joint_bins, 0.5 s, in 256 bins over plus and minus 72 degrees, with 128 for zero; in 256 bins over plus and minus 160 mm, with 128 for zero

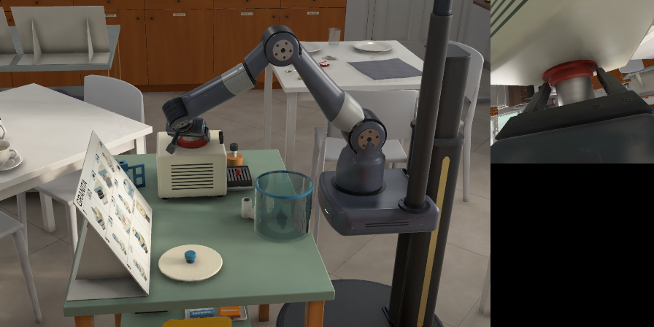R joints 0 49 69 -48 83 -59, 555 -164 169, -20 -74 -64, 96 -26 0, 92. Torso joints 422. Base. Camera 622 1689 951, -11 -90 -43, -99 12 1

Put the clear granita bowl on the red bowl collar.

123 126 123 130 136 125 215 128 128 128 128
